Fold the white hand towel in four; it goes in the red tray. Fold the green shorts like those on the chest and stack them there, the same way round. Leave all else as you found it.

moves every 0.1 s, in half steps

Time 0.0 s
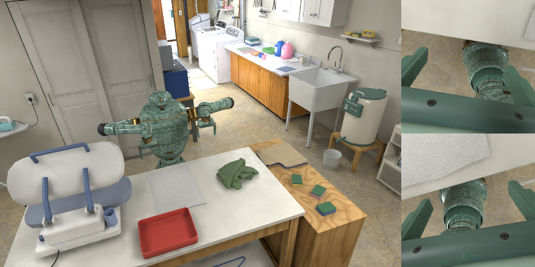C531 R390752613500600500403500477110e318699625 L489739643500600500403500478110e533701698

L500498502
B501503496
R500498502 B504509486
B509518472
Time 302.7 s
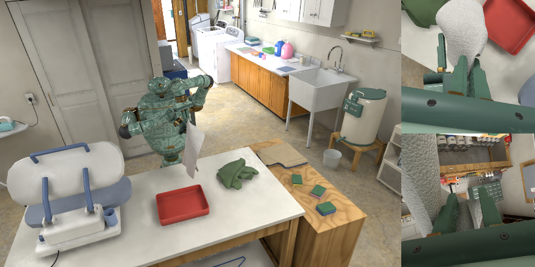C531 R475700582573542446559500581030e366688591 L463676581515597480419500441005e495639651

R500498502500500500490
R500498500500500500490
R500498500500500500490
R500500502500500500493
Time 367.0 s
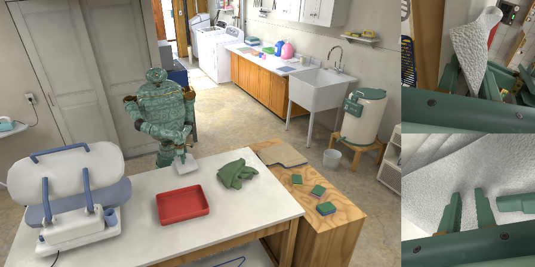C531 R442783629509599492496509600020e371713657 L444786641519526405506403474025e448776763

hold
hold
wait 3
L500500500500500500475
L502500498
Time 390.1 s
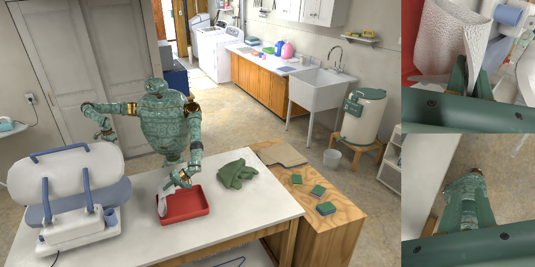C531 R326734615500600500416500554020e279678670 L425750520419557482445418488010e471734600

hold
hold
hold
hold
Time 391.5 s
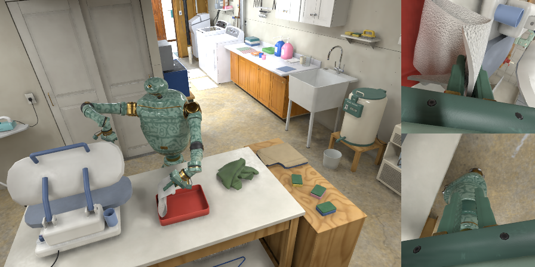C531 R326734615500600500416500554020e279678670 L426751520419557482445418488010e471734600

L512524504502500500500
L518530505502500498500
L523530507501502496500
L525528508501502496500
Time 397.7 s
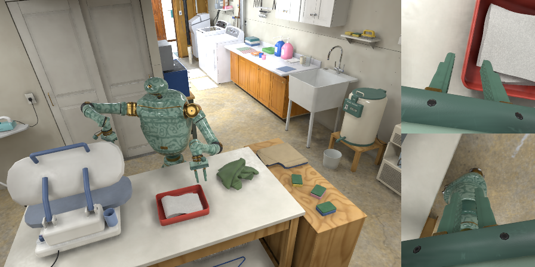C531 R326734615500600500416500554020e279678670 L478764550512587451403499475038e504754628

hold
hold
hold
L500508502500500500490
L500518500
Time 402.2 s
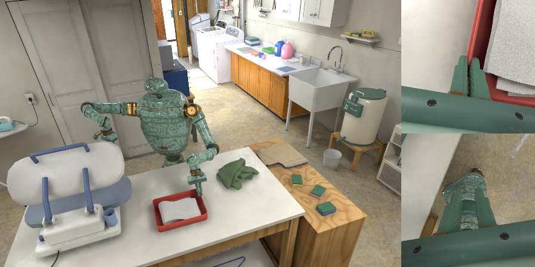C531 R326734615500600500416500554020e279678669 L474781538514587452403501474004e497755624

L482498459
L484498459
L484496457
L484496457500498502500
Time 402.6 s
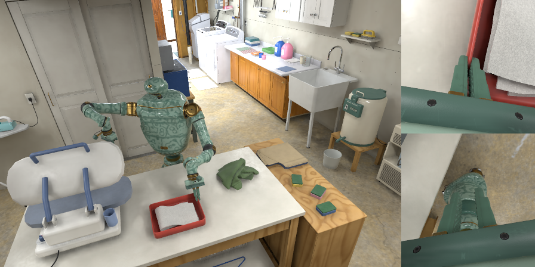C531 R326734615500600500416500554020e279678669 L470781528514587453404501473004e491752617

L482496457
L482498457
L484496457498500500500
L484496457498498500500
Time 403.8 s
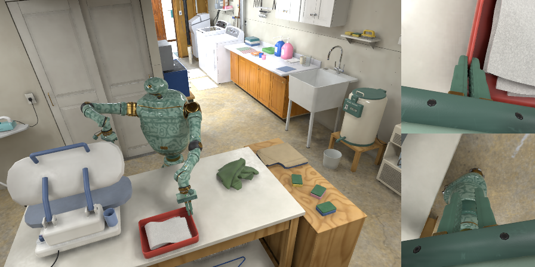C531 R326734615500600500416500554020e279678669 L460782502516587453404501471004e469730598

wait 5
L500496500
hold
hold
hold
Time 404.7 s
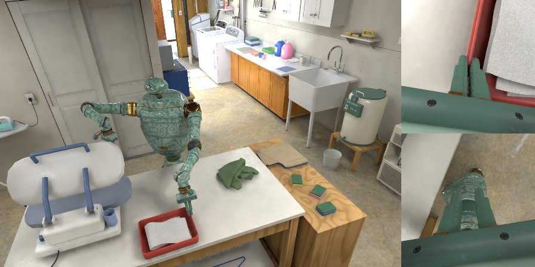C531 R326734615500600500416500554020e279678670 L460781501516587453404501471004e468728598

L500498500500498502522
hold
L498498500498500502500
hold
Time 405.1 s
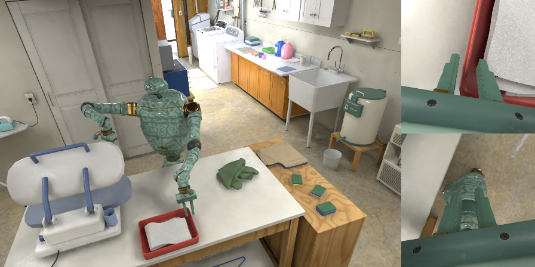C531 R326734615500600500416500554020e279678670 L459781501515587453405500470026e468728597

hold
hold
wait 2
Le506494499
Le513488496
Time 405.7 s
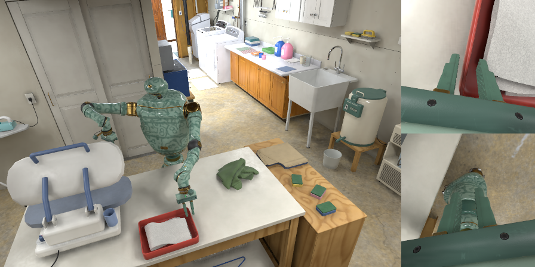C531 R326734615500600500416500554020e279678670 L459781501515587452405500470026e468728597

Le517486494
Le517486494
Le515484494
L500498502e513482494
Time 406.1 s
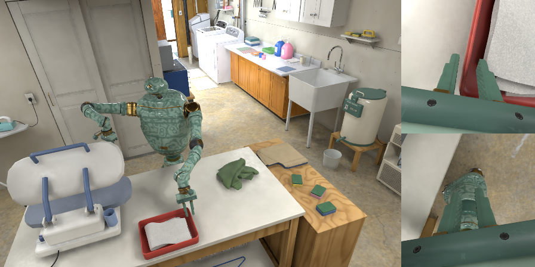C531 R326734615500600500416500554020e279678670 L459781501515586452405500470026e472725596

Le511482493
Le511480493
L502498502502500500500
L501484506
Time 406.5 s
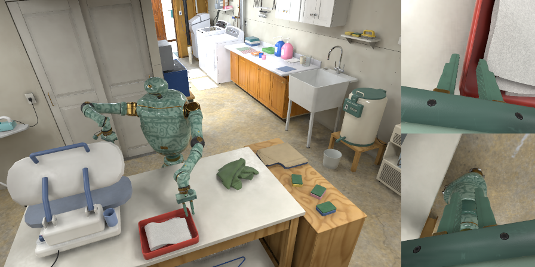C531 R326734615500600500416500554020e279678670 L459781501515587452405500470026e473721595

L498464512e532490501
L497442520e548484501
L494426529
L488424543502502500500
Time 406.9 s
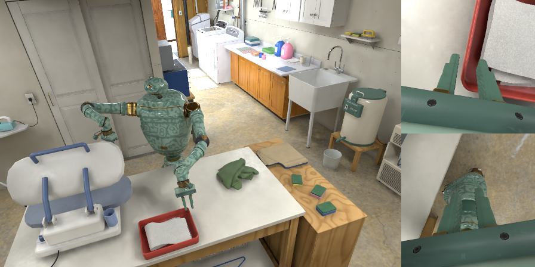C531 R327734615500600501416500554020e279678670 L459772504515587452405500470026e483719596

L484428552504504501500
L479436562504506499500
L474442567506508499500
L472448571508510501500
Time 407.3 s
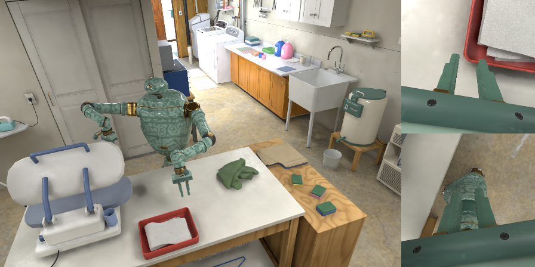C531 R326734615501600501416500554020e279678670 L454756517513588454403501474026e493717598

L469452572508512501500
L467458576510514499500
L465462578510516499500
L462468579512516500500
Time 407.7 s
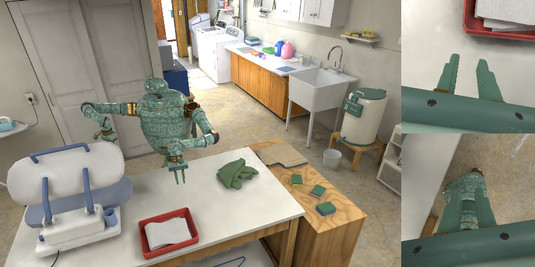C531 R327734615500600501416500554020e279678670 L448748531509590457402501482026e498714599

L462472581512516500500
L462474581512516500500
L462478581512518500500e510464499
L460482583512518500500
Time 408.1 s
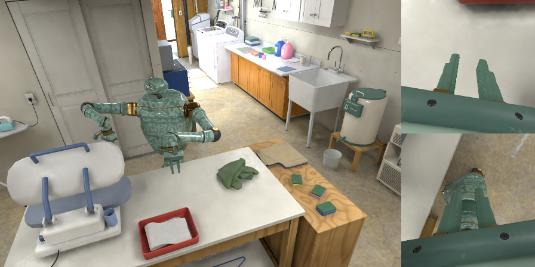C531 R326734615500600501416500554020e279678670 L439742550504593464400502496026e501708599

L460484583514518502500
L458488583514518502500
L458490583512518500500
L458492585512518500500
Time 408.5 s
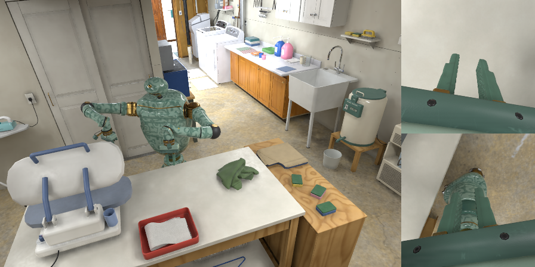C531 R327734615500600501416500554020e279678669 L430739567499596472400502510026e500703598

L460494585512518500500
L468496570512516502500
L474498553508512501500
L486500528506508501500
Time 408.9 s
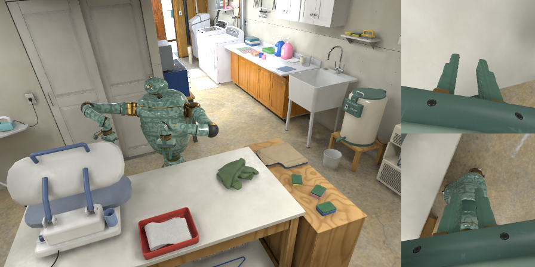C531 R326734615500600500416500554020e279678669 L423738582496598479402500521026e497699597

L494500511
hold
hold
L500498500
B498503504
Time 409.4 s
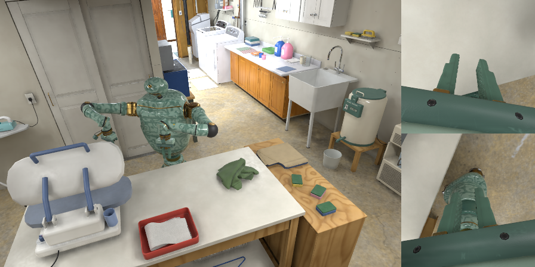C531 R326734615500600500416500554020e279678670 L423738583495598480403500522026e496699597

B494510513
B490518523
B485524532
B481530541
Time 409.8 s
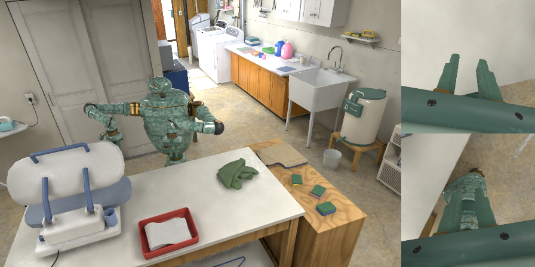C531 R339734612501600501413500549020e289678664 L437738586497598480401500516026e510699605

B477535547
B475539552
B473542557
B472543558
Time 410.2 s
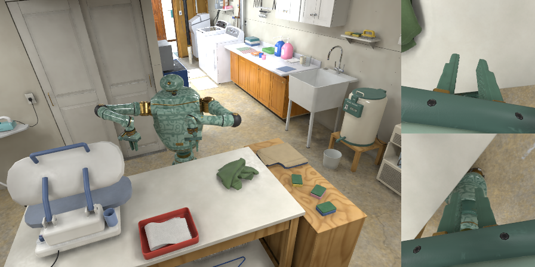C531 R371734609500600501406500535020e313678653 L472738599499598480400500501026e540699628

B472543558
B474541554
B476537550
B478533545
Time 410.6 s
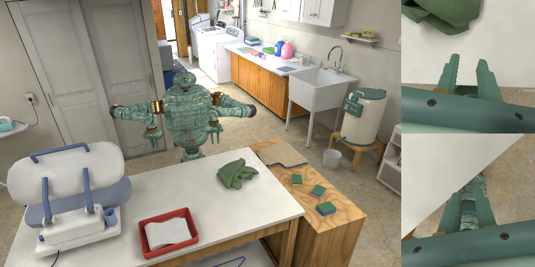C531 R405734612500600501402500519020e341678645 L506738618503598480401499485026e569699657

B482528538
B487522528
B492514518
B496506508
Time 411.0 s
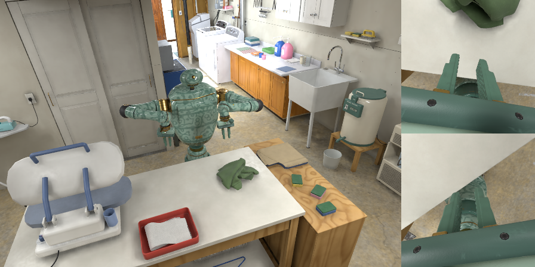C531 R423734615500600500401500511020e356678643 L523738630504598480403499477026e583699675

hold
hold
hold
hold
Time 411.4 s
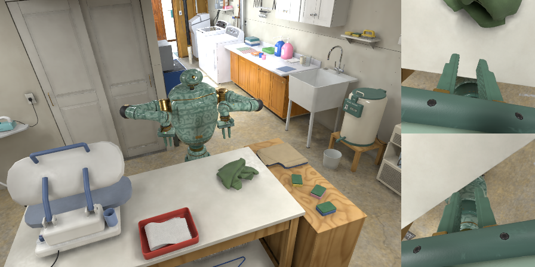C531 R423734615500600501401500510020e357678643 L524738631505598480403500476026e583699676

hold
hold
R512506500496496497540 L500500500500500500540
R528512500490490497540 L500500502500500500540
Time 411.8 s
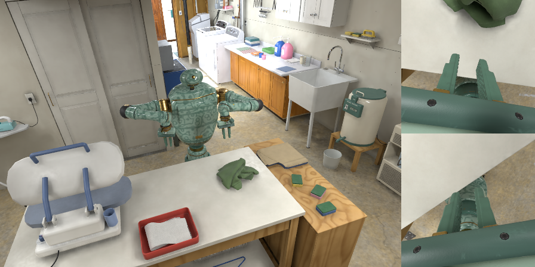C531 R424735615501600500400501509020e357678643 L523738630505598480403500476032e583699676

R544518500486484496540 L500498502500500500540
R557524498483478493540 L500498502500500500527
R563528499481476491500
R561526499481476491500 L500500500
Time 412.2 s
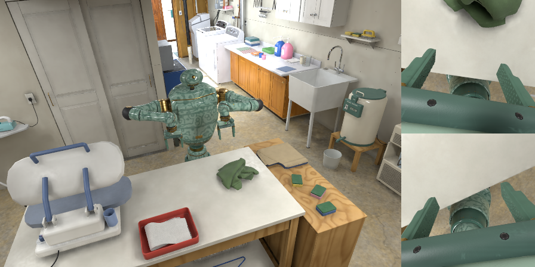C531 R435740615505599489400505494090e362679638 L523738631505598480403500476090e583699676

R561524499481478491500
R561524499479478491500
R561526501479476491500
R561524501481476491500
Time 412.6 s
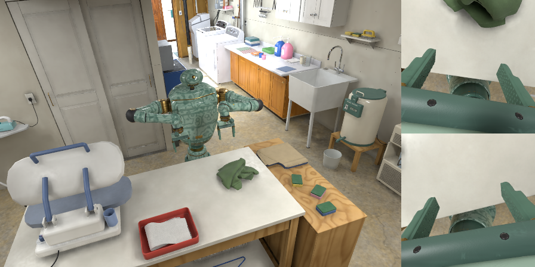C531 R448745614513596476403508477090e369682632 L523738630505598480403500476090e583699676

R561524499481476491500
R561524499479478491500
R561524501479476491500
R561524501479476491500
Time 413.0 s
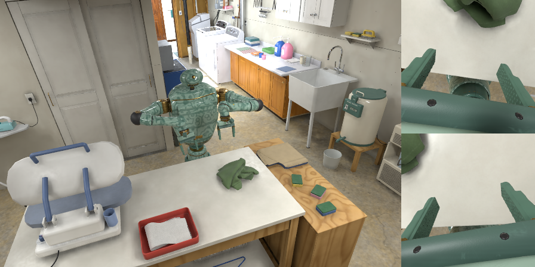C531 R461751614523591466409508460090e378685627 L523738630505598480403500476090e583699676

R561524501481476493500
R561524501481478493500
R561524501479478491500
R563524501479476491500
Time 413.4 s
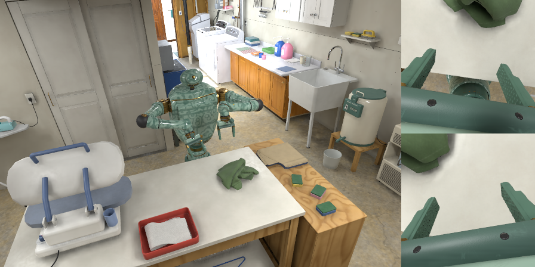C531 R474756614534584458417506444090e388689623 L524738630505598480403500476090e583699676

R563524501481476491500
R561524501481478491500
R548520501483482493500
R536514501488486496500
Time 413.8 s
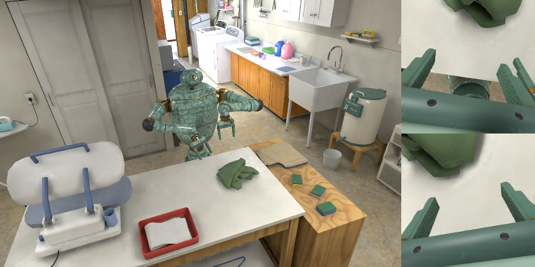C531 R487761614545576454427501431090e396695621 L524738630505598480403500476090e583699676

R518506501492494497500
hold
hold
R500498500
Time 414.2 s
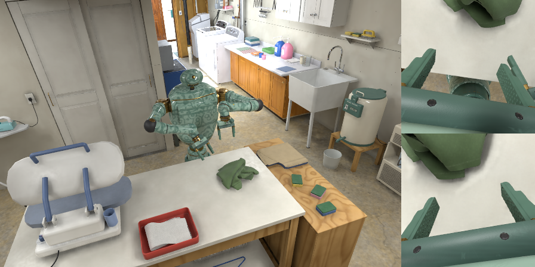C531 R489762614548574453429500429090e398696621 L523738630505598480403500476090e583699676

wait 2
L502500502
R502500500
L500500502
hold
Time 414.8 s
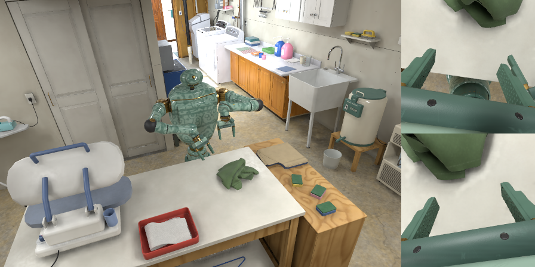C531 R490762614548574453429500429090e399697621 L524738631505598480403500476090e583699676

hold
L507504497494500499462
L516510490486500496500
L525516483479500495500
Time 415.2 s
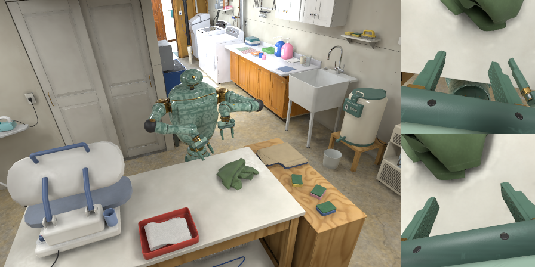C531 R490762614548574453429500429090e399697621 L525739630505597477403500476063e584701677

L529520480475502494500
L534524477471502494500
L536526475471500492500
L536528471471500492500
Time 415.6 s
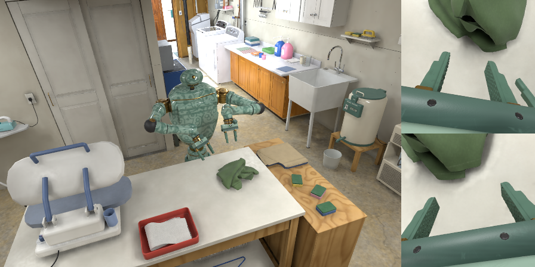C531 R490762614548574453429500429090e398697621 L532745625510590457403500477052e588710683

L535530469471500494500
L533534464473500494500
L531536464477500495500
L528540462482500495500
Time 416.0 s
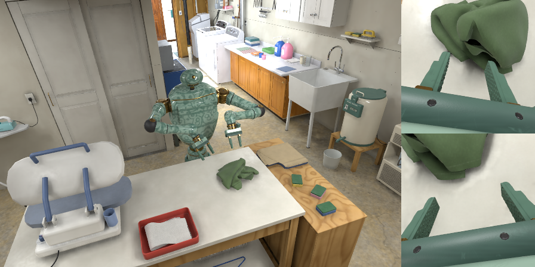C531 R490762614548574453429500429090e398697621 L540752617514580441403500477052e590720691

L522542461490502497500
L516544460
L514544460498500500500
L512546459
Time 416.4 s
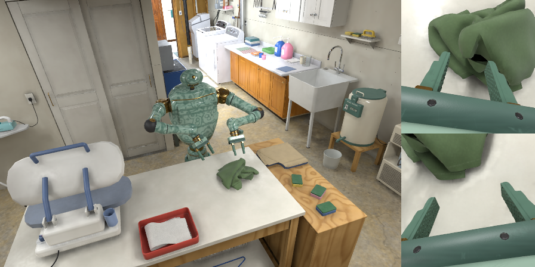C531 R490762614548574453429500429090e399696621 L544762609515577438403501477052e589726692

L510544459
L509536467
L505526477
L502512488
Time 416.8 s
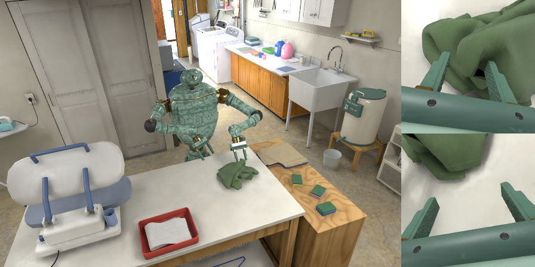C531 R490762614547574453429500429090e399696621 L546770602515577438403501477052e586729690

hold
hold
L500500502500500502460
L500500500500500502460
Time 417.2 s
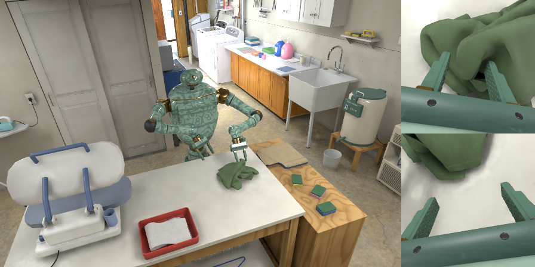C531 R490762614548574453429500429090e399697621 L546770601515577438403500477037e586729690

L500498500500500500463
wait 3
L500500502
hold
hold
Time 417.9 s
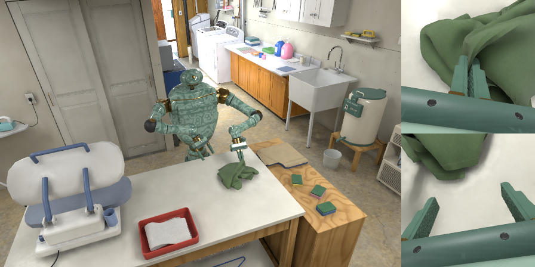C531 R490762614548574453429500429090e399697621 L546770601515577438403500477004e586729690

hold
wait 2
R494492501505500497500 L498488502
R486486500511500492500 L496474501
R478478499516502484500 L493458503
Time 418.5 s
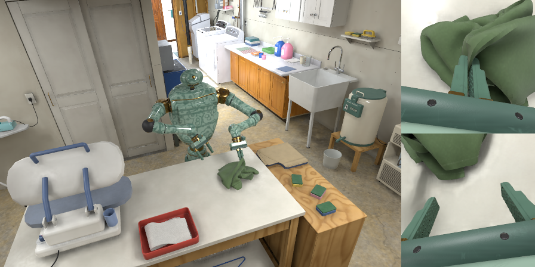C531 R488760614551574456429507430090e395697621 L545767601515577438403500477004e586728689

R474474498521502479500 L491446505498500500500
R472472498523502479500 L491438505
R474472500523502479500 L491436505
R474470500523504479500 L489432505498500500500
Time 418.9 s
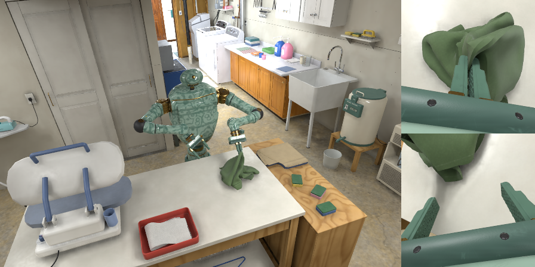C531 R482755614562572468431529434090e380698625 L544754602515576437403500477004e587724687

R472470498523504479500 L489428505
R472470498523504479500 L489422507496500497500
R472470500523502479500 L489418507
R472470500523502481500 L489414507496500499500
